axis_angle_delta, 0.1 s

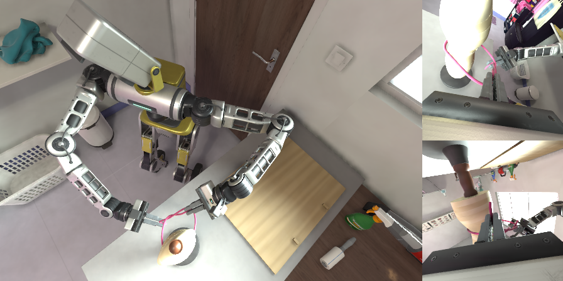R 459 208 975, -6 100 0, -100 -6 0, 5. L 394 299 1083, 50 -63 -59, -60 -75 30, 5. Base. Camera 489 351 1827, -45 -8 -89, -32 94 8

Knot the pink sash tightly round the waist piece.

right position: 0.5 -0.5 0.2; rotation: -0.01 0.01 -1.00 0.7; gripper: 0.0
left position: 0.1 1.1 0.6; rotation: 0.36 -0.84 -0.41 17.9; gripper: 0.0
